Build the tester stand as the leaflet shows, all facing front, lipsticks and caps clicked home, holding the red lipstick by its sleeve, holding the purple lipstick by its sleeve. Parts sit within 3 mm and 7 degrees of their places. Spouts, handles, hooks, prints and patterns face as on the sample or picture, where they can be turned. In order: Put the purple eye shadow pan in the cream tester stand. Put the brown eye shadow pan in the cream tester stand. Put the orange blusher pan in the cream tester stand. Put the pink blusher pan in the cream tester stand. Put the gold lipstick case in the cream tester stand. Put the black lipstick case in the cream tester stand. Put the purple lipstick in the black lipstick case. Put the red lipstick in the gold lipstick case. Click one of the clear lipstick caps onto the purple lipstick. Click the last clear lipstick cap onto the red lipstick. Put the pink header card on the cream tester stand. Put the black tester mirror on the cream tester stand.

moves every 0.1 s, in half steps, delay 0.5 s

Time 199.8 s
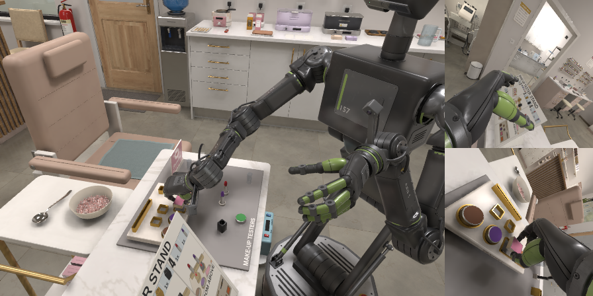C533 R471667425504593537403495523015t515526624i515567625m507545564r490543557l478541552e525618473 L539588354404529502508517598096t515512623i521394624m504394625r487393622l472396602e626644369

R503508500t500506499i500494499m500499501r500499501l501500501
R502508501t500503500i500497500l500500501
R502504501t500501500i500500501m500500499r500500499l499500500
Rt500498500i500502500m500501499r500501499l500500499
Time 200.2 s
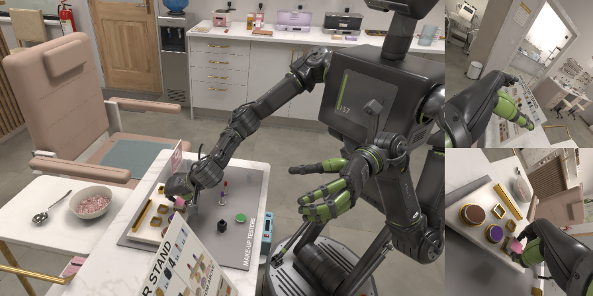C533 R472667425504593536403496522016t515525624i515568626m507545563r490543556l478542551e525619473 L539588354404529502508517598096t515512623i521394624m504394625r487393622l472396602e626644369

Rt500496500i500504500
Rt500496500
hold
Rm500499504r500498503l501499503
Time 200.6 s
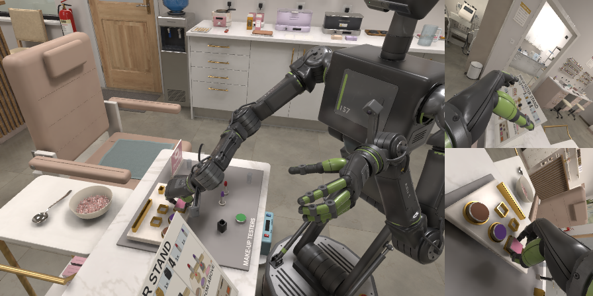C533 R472669424504593536402496521016t515525624i515568626m507544565r490542557l478542552e525619473 L539588354404529502508517598096t515512623i521394624m504394625r487393622l472396602e626644369

Ri500501499m500500506r500497504l500499503
Ri500500499m500500506r500498507l501497504
Rm499500505l500499504
Rm499499504r500500504
